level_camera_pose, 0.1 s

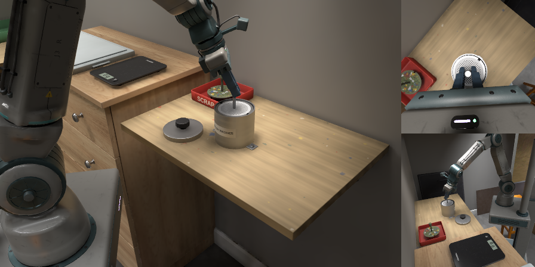R 69 384 828, 42 91 -2, -4 0 -100, 15. Base. Camera 525, -2 52 85, 100 5 0
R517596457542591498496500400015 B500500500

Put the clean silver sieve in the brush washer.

R517597457542591498496500400000
